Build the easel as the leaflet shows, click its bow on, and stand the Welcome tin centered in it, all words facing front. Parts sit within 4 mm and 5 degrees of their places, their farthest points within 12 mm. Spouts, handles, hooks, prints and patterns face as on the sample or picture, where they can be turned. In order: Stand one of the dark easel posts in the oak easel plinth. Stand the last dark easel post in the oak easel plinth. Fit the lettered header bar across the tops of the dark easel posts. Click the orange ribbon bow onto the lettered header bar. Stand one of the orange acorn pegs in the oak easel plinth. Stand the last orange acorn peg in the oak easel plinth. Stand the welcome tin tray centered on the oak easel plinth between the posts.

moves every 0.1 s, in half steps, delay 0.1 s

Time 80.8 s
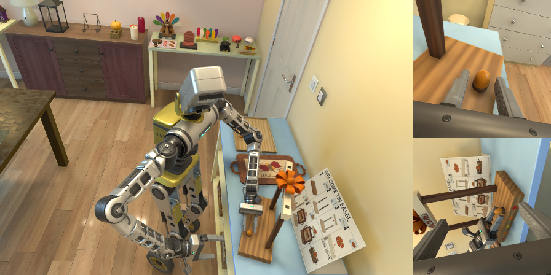C541 R537772381595523519480597484110e438704375 L579793416493545411400499507040e587746536

L514452578490482515500e468530603
L519464592487476518500e443540616
L521474600489472522500e427538615
L524474602489470522500e421526607
L527476603492470520500e423512599
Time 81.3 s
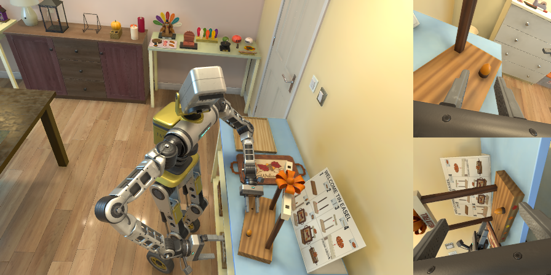C541 R537772382595523519480597484110e438704375 L582783437504537407402485490040e576753559

L530476604496470518500e425500589
L533478602500468518500e427490581
L536480603505468518500e439478573
L539480604509468518500e452466568
L541478603511468517500e464454564
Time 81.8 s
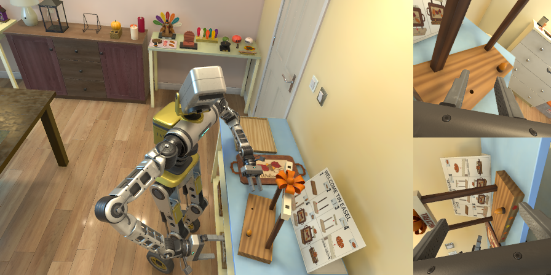C541 R537772382595523519480597484110e438704375 L592776468526539412414468460040e555749587

L540478601515468515500e473444560
L538480602517470516500
L539482604520470517500
L537482605520472517500
L530482600520474517500e483422541
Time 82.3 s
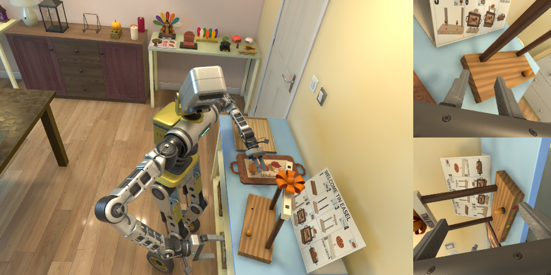C541 R537772382595523519480597484110e438704375 L602769496542557429434465433040e551728603

L525482595521476514500e463458528
L522482602521478514500e442490519
L516484612522480516500e426520510
L508488618523482517500e422542498
L501492617522484516500e426556485
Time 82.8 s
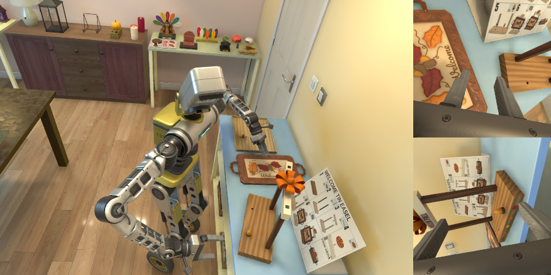C541 R537772382595523519480597484110e438704375 L607764524545575451453473416040e535727607

L491498616518486513500e428554479
L481506614515490512500e428550475
L473514611514492509500e426544471
L466522608512492505500e424542463
L460530605510494502500e420536459
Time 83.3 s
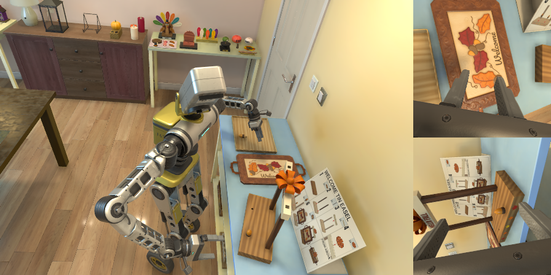C541 R537772382595523519480597484110e438704375 L603764554541585467464482408040e515739600

L460534600508494498500e420536452
L457540595506494495500e421526449
L455546591504494491500e427530439
L454550590505492488500e432532432
L456552584505492484500e440522434
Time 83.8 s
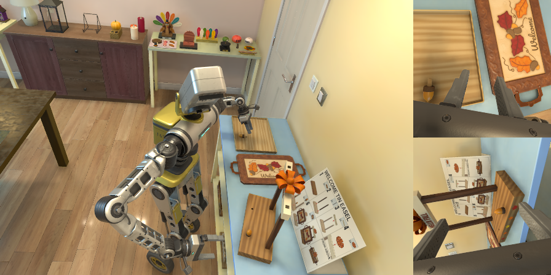C541 R537772382595523519480597484110e438704375 L591775580547585475468490406040e495748584

L457554581504492482500
L457556581503492480500
L462558574503492480500
L472560567503492480500
L490554546503494485500
